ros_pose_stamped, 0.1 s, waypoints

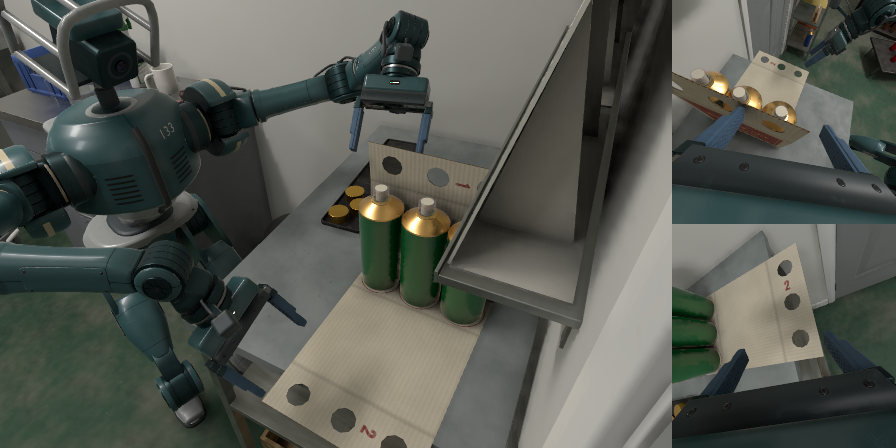R 622 -67 107, 44 38 -81, 23 -92 -31, 105. L 544 267 280, 32 -63 -71, -90 -44 0, 105. Base. Camera 983 -248 656, -59 52 -63, 70 72 -6
right_pose: {position: {x: 0.6217, y: -0.0667, z: 0.1067}, orientation: {x: -0.950, y: -0.073, z: -0.244, w: 0.182}}
right_gripper: {position: 0.1050}
left_pose: {position: {x: 0.5440, y: 0.2667, z: 0.2802}, orientation: {x: 0.785, y: -0.488, z: 0.325, w: 0.200}}
left_gripper: {position: 0.1052}
base: {forward: 0.0000, left: 0.0000, turn_left: 0.000}

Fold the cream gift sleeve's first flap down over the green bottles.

right_pose: {position: {x: 0.6223, y: -0.0673, z: 0.1060}, orientation: {x: -0.950, y: -0.080, z: -0.243, w: 0.178}}
left_pose: {position: {x: 0.5441, y: 0.2639, z: 0.2802}, orientation: {x: 0.784, y: -0.488, z: 0.326, w: 0.201}}
base: {forward: 0.0000, left: 0.0002, turn_left: 0.000}
